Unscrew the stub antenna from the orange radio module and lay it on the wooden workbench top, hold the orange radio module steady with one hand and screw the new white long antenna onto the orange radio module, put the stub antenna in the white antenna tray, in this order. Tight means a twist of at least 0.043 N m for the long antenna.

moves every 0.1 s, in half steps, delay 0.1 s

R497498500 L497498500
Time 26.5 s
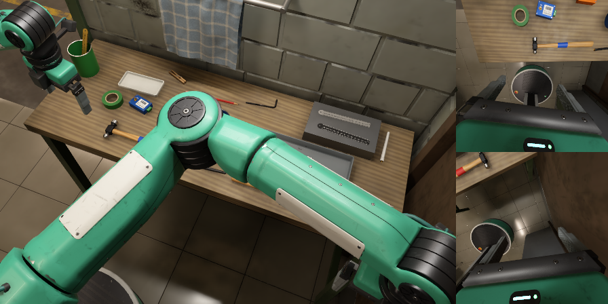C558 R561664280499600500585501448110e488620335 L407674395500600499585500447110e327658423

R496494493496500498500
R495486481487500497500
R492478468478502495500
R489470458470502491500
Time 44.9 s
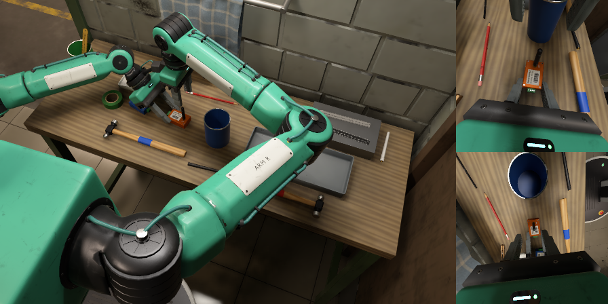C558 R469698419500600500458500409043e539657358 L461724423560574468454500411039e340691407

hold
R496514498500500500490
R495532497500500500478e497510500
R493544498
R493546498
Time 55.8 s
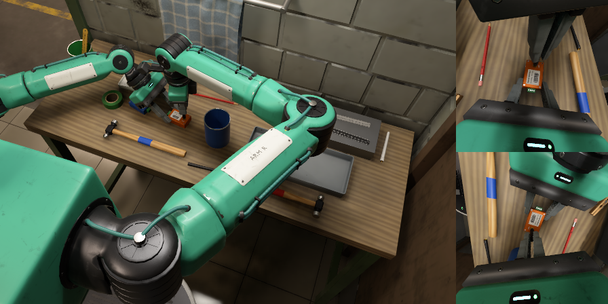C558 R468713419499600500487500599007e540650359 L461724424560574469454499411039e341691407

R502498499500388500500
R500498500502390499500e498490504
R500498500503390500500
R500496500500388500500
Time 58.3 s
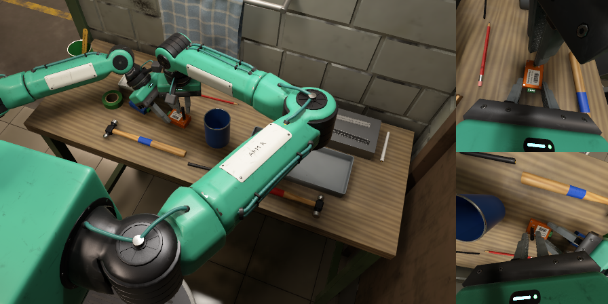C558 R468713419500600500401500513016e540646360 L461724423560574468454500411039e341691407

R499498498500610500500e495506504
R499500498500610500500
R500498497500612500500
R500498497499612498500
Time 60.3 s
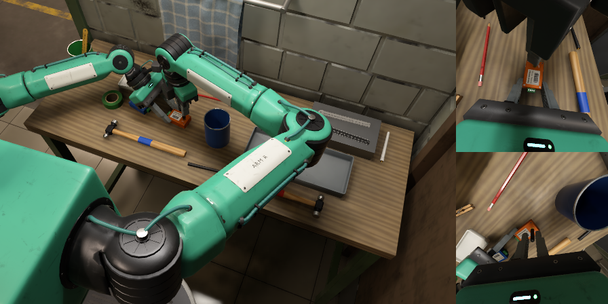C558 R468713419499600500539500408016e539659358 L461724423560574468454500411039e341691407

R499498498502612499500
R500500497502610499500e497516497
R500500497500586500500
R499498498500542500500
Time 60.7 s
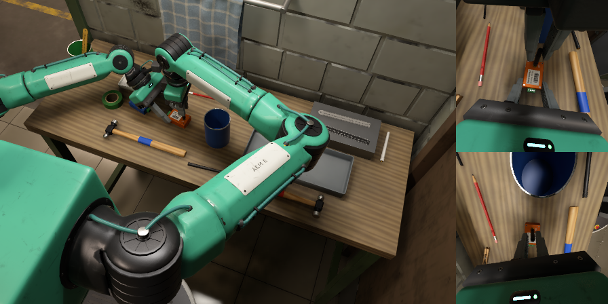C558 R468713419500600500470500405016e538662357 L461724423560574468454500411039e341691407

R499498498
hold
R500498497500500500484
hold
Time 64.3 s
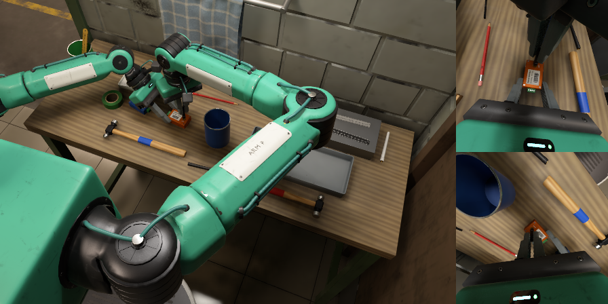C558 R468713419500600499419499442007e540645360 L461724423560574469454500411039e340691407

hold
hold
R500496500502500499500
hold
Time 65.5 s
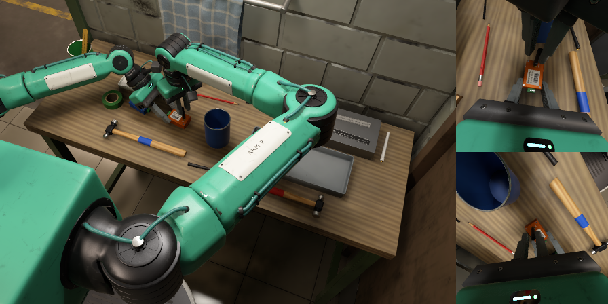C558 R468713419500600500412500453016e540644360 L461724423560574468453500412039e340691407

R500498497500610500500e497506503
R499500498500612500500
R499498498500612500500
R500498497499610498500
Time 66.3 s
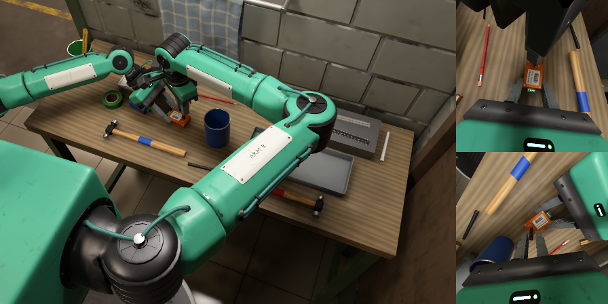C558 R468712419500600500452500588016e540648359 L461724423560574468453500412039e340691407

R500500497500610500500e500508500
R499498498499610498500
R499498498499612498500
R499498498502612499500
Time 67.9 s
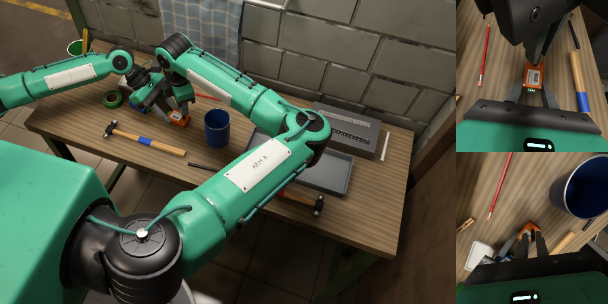C558 R468712419499600500520500402016e539660357 L461724423560574468453500412039e340691407

R499500498500612497500
R500498497500586500500
R500498497500542500500
hold
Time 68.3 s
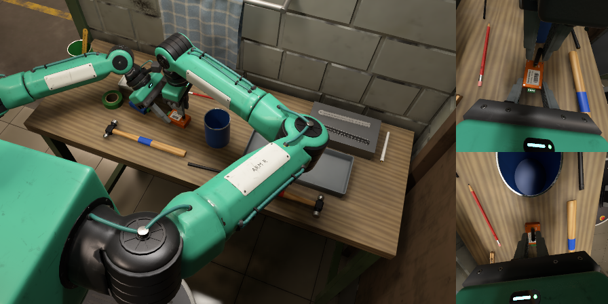C558 R468712419499600500461500408016e538662357 L461724423560574468453500412039e340691407

hold
R499498498500500500484
hold
hold
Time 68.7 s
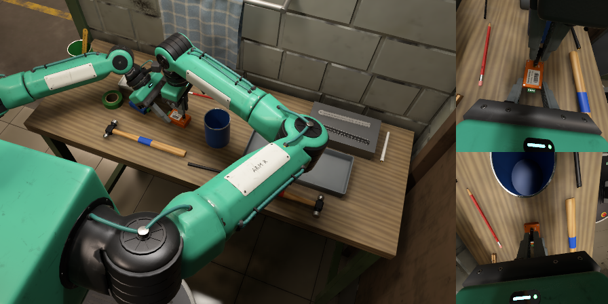C558 R468712419500600499460499408007e538662357 L461724424560574469454500411039e340691407

hold
R500498500500474500500
R500498500500430500500e501486504
R500498500501400502500
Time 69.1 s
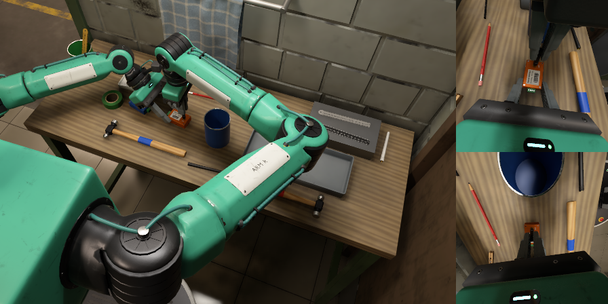C558 R468713419500600499473499404007e538662357 L461724424560574469454500411039e340691407

R500498500501388502500e504478505
R500498500500386500500
R500498500500388500500
R500498500501388502500
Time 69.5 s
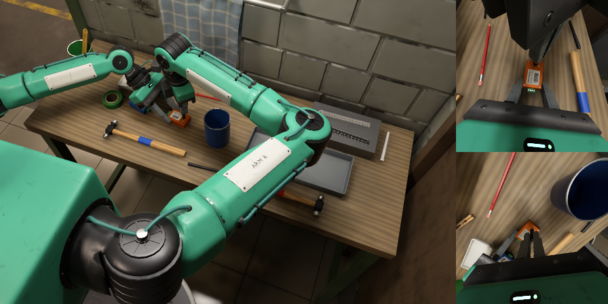C558 R468712419500600500561500421007e539657358 L461724424560574469454500411039e340691407

R502498499501388502500e503480503
R500498497500388500500
R499498498500388500500
R500498500500386500500
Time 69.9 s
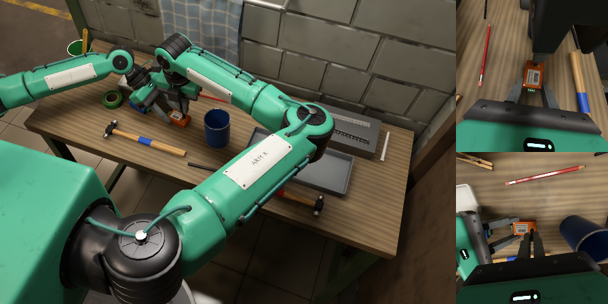C558 R468712419500600500600500492007e540654358 L461724423560574469454500411039e340691407

R500498500500388500500e500488503
R502498499500390500500
R502498499500388500500
R502498499500388500500e496482508
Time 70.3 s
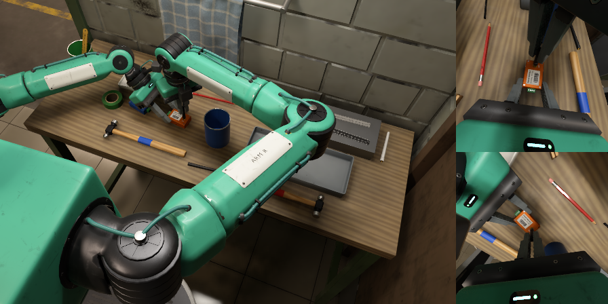C558 R468712419499600500579501561007e540652358 L461724423560574469454500411039e341691407

R500498500500390500500
R500498500500390500500
R500498500500388500500
R502498499502388499500e497486505
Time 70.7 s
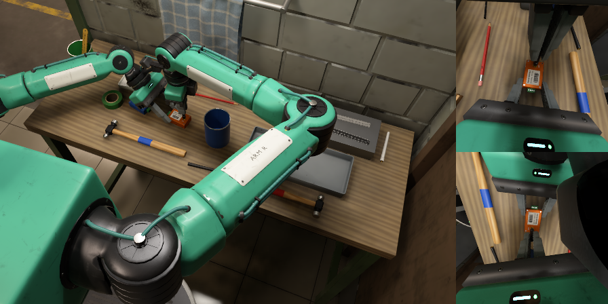C558 R468712419499600499498501600007e540649359 L461724423560574469454499411039e340691407

R502498499502388499500
R502498499500388500500
R500498500500390500500
R500498500500390500500e497488505
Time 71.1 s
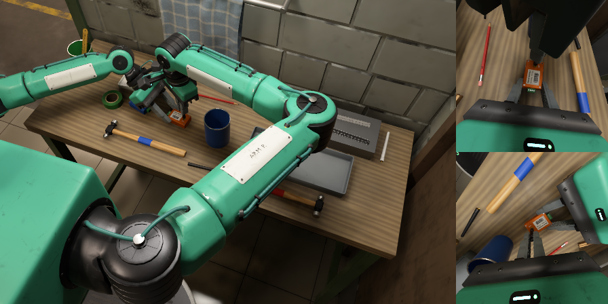C558 R468712419499600499424500565007e540647360 L461724423560574469454500411039e340691407

R500498500501388502500
R500498500501388502500
R500498500502390499500e495494504
R500498500502390499500
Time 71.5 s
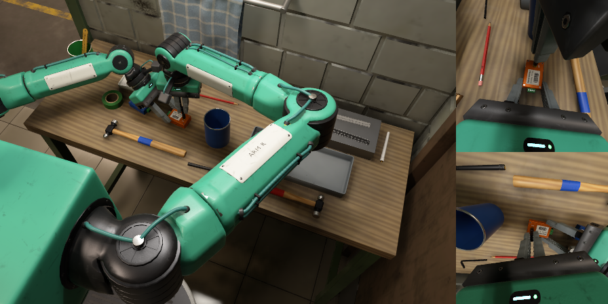C558 R468712419500600500401500488007e540645360 L461724424560574469454500411039e340691407

R500498500501388502500
R502500499501412502500e498492504
R501498502500458500500
R500498500
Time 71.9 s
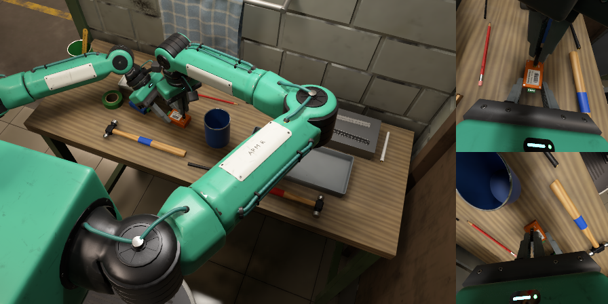C558 R468712419500600500425499434007e540643360 L461724423560574469454500411039e340692407

hold
hold
R502498499500500500514
R500498500500500500509
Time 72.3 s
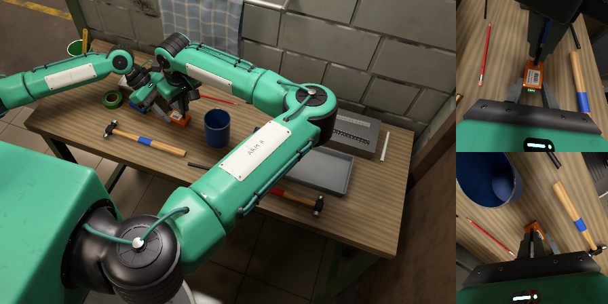C558 R468712419500600500426500433009e540643360 L461724423560574469454500411039e340692407

hold
hold
R500498497502526499500
R500498497502570499500
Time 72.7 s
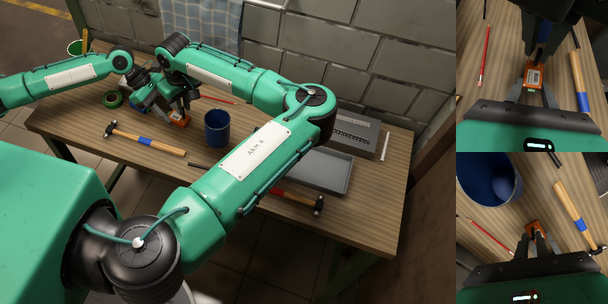C558 R468712419500600500424500435016e540643360 L461724423560574468453500412039e340692407

R499498498500600500500
R499498498500610500500e497504503
R499498498500612500500
R499498498500612500500
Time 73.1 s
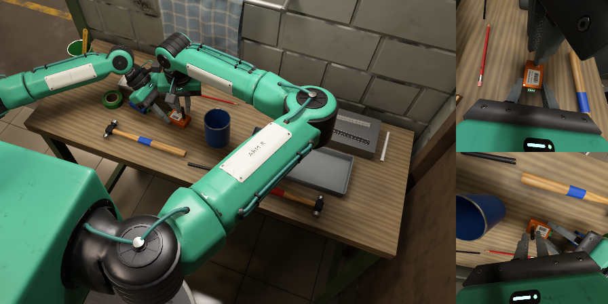C558 R468712419500600500400500502016e540644360 L461724423560574468453500412039e340692407

R500498497499610498500
R500500497500610497500e495506504
R499498498502612499500
R499498498500612500500
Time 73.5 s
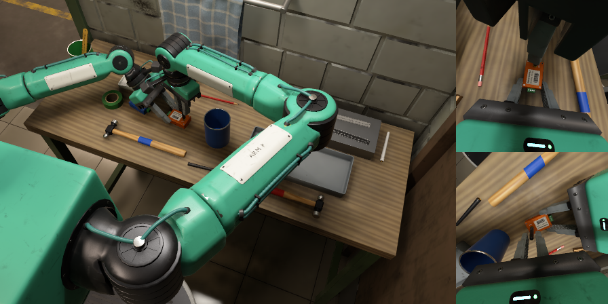C558 R468712419500600500435500576016e540646360 L461724423560574468453500412039e340692407

R499498498500612500500
R499498498499610498500e495504504
R497498497499610498500
R499498498502612499500
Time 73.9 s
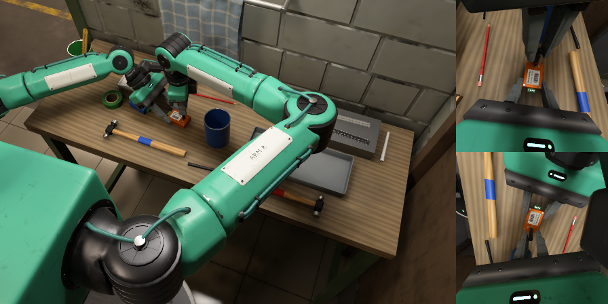C558 R468712419500600500512500599016e540648359 L461724423560574469453500412039e340692407

R499500498502612499500
R500498497500612500500e499512498
R500498497500610500500
R499498498500610500500
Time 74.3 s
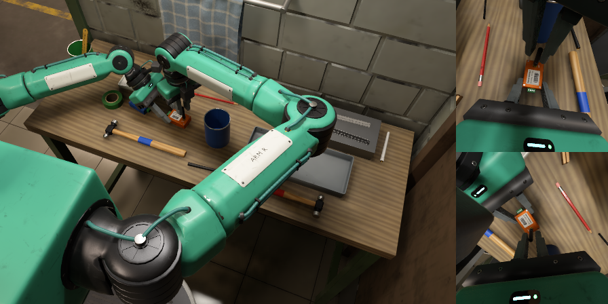C558 R468712419500600500587500549016e540651359 L461724423560574468453500412039e340692407

R499500498499612498500e497512500
R499498498499612498500
R499498498500610500500e499512498
R500500497502610499500
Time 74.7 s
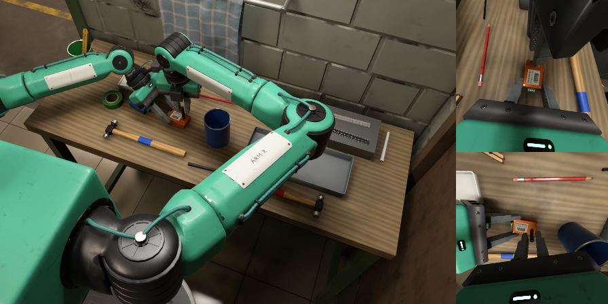C558 R468712419500600499598500478016e540652359 L461724423560574468453500412039e340691407

R500498497502612499500e497512500
R499498498500612500500
R499498498500612500500
R499498498500610500500e496512501
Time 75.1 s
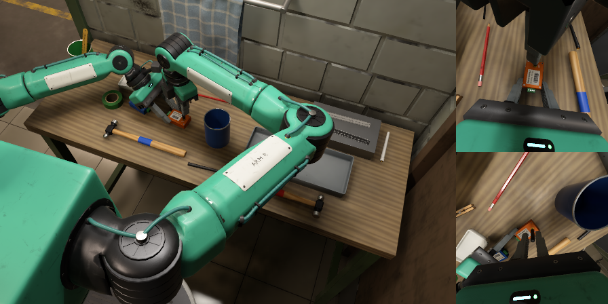C558 R468712419500600500549500413016e540655358 L461724423560574468453500412039e340692407

R499498498502610499500
R500498497500612497500
R499498498500586500500
R499498498500542500500
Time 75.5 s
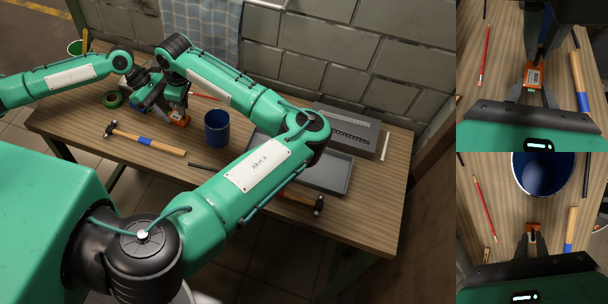C558 R468712419500600500470500405016e539659358 L461724423560574468453500412039e340692407

hold
hold
R499498498500500500484
hold
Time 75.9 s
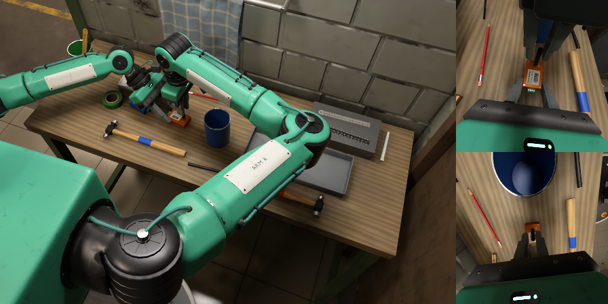C558 R468712419500600500460500408016e539660358 L461724423560574468453500412039e340692407

hold
hold
R502498499500474500500e501492502
R502498499501430502500
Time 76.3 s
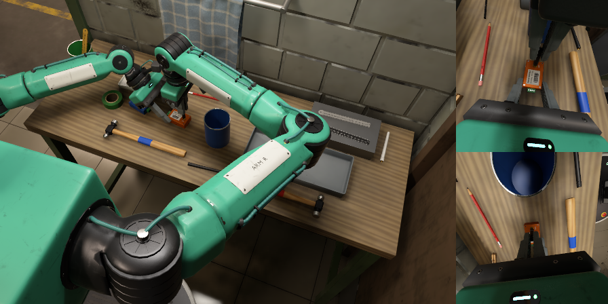C558 R468712419500600499462499407007e539660358 L461724424560574469454500411039e340692407

R500498500501400502500e501482504
R500498500500390500500
R500498500500388500500
R500498500501386502500e501484504
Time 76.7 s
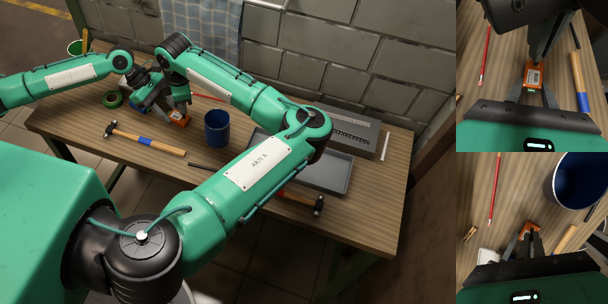C558 R468712419500600500533500406007e539656358 L461724423560574469454500411039e340691407

R500498500501386502500
R502498499500388500500
R500498500500388500500
R500498500500388500500e498486504
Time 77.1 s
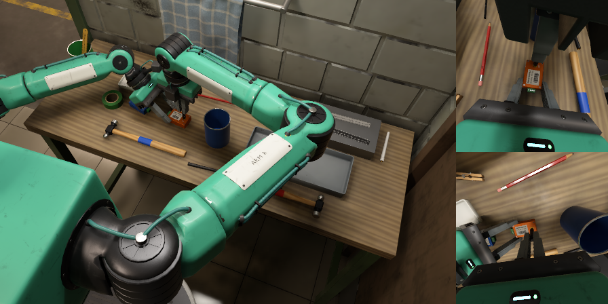C558 R468712419500600500596500471007e540653359 L461724423560574469454500411039e340692407

R500498500500386500500
R500498497500386500500
R502500499500388500500e498490504
R500498500500388500500
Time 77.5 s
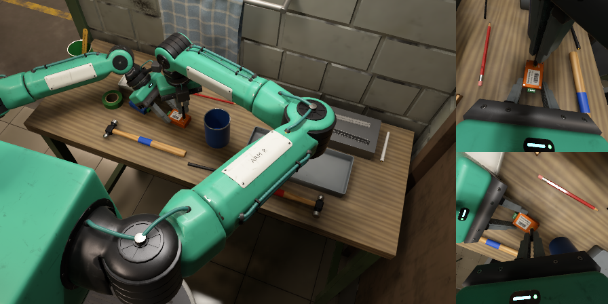C558 R468712419499600500590500543007e540651359 L461724423560574468454500411039e340692407

R500498500500388500500
R500498500500388500500e498488504
R502498499500388500500
R502498499500386500500
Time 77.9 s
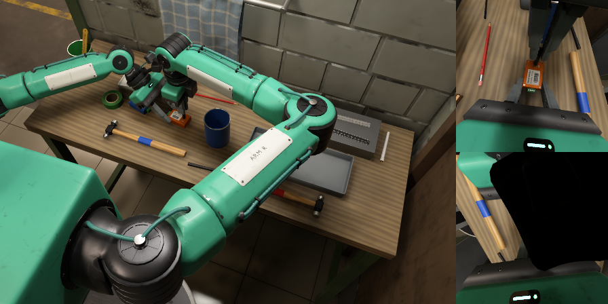C558 R468712419499600500529501596007e540649359 L461724423560574469454500411039e340692407

R500498500500386500500e497488505
R500498500500388500500
R500498500502388499500
R502498499501388502500e500494500
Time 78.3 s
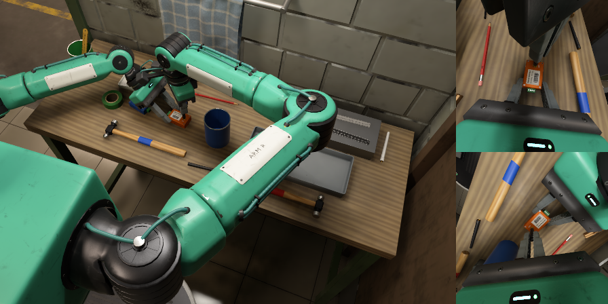C558 R468712419500600500440500580007e540646360 L461724424560574469454500411039e340692407

R502498499501388502500
R500498500502388499500
R500500500502386499500e495488507
R500498500500386500500
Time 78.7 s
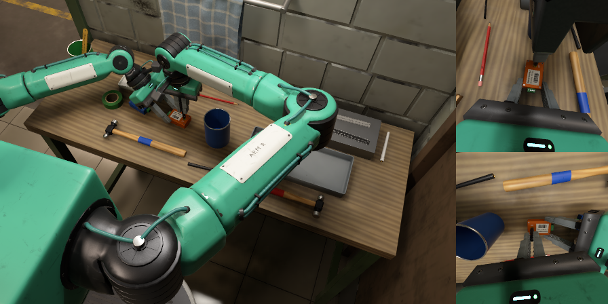C558 R468712419500600500402500519007e540645360 L461724423560574469454500411039e340691407

R500498500501388502500
R500498500501388502500
R502496499500414500500
R500492500502458499500
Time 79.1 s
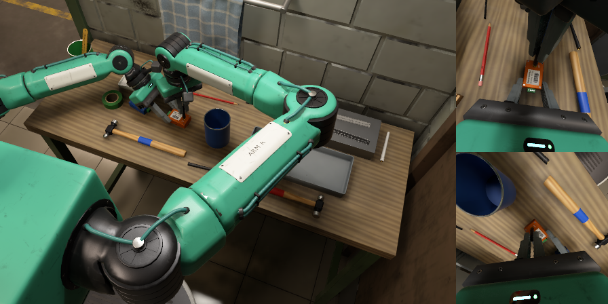C558 R468712419500600499422499437007e540644360 L461724423560574469454500411039e340692407

R500492500
R500494500
hold
hold
hold
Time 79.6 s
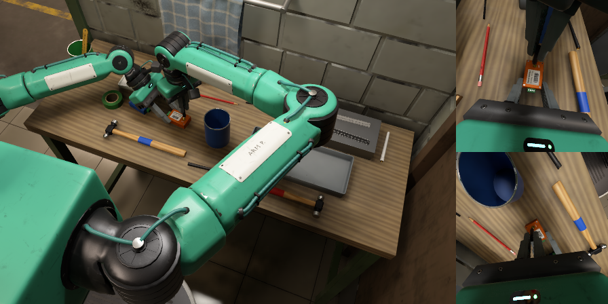C558 R468711419500600500425500433007e540643360 L461724423560574468453500412039e340692407

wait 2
R499486498500500500509e500492500
R500472497e503482500
R511456494506506501500e514476489 Le504502502
R522446492513516503500e528476474
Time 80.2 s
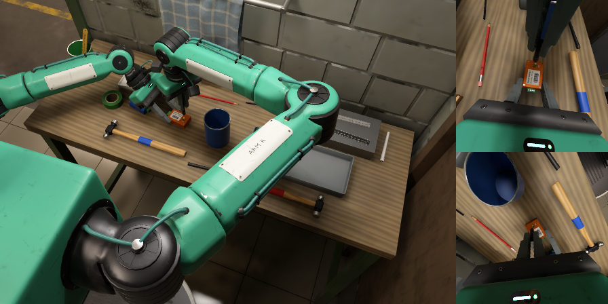C558 R468708419500600501425500434008e540641360 L461724423560574468453500412039e340692407

R532438492517524504500
R541446487519526505500
R545448489524528504500
R550454488524530504500
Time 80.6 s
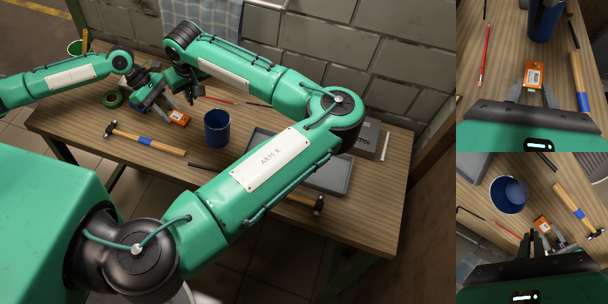C558 R477694417498599517413507451008e551635348 L461724423560574468453500412039e340693407

R555462488521530503500
R562472490521530503500
R566482489524530504500
R571488488524530504500
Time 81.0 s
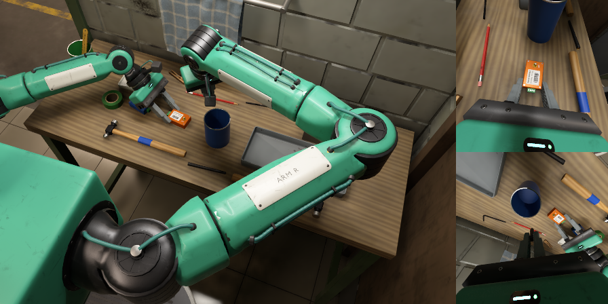C558 R489688415500595531405510470008e558634338 L461724423560574468453500412039e340693407

R574492489524528504500
R575494490523528502500e531506428
R577500493523530502500e527506432
R580508499524530504500
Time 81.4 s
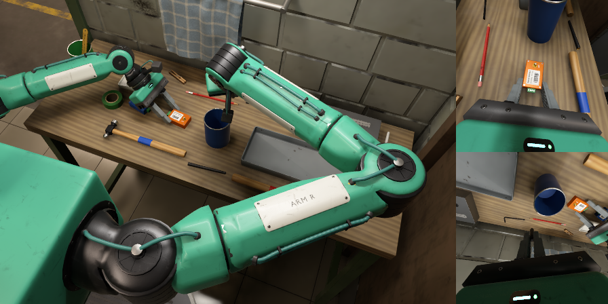C558 R505687413506588547401510494008e566636322 L461724423560574468453500412039e340692407

R584520508524528504500
R588532519523528502500
R585544528520526502500
R582552534518524503500
